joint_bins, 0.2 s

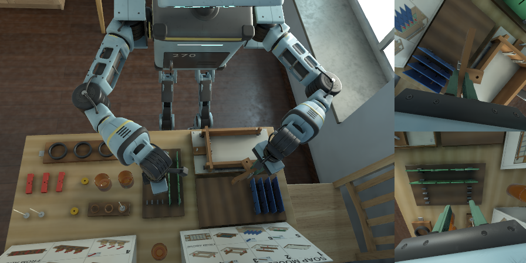R joints 106 26 -76 74 -100 97 -55, 602 -176 939, 0 0 -100, 98 19 0, 42. L joints 104 40 -77 91 -95 84 -18, 568 189 936, 9 -19 -98, -92 -38 -1, 12. Torso joints 424. Base. Camera 890 -170 1914, -44 14 -88, 10 99 11

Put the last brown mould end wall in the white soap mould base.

128 128 128 128 128 128 128 97 126 133 130 131 135 131 97 0 128 128 128 128
